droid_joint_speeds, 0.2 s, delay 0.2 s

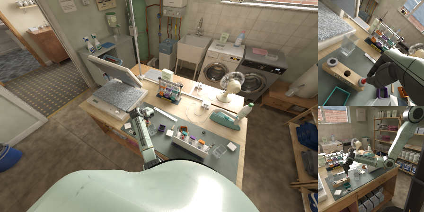R joints -53 15 90 -28 -81 49, 493 408 124, 0 0 -100, 100 4 0, 0, tips 19 47 149, 22 64 151, 8 52 90, -13 49 80. Torso joints 830. Base. Camera 95 40 944, 54 33 -78, 53 -85 0

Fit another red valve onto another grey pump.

[-0.01, 0.00, -0.06, -0.01, 0.05, 0.03, 1.00, 0.002, 0.013, -0.003, 0.001, -0.014, -0.003, 0.000, 0.000, -0.013, 0.000, 0.000, -0.015, 0.000, 0.000, 0.000, 0.00]
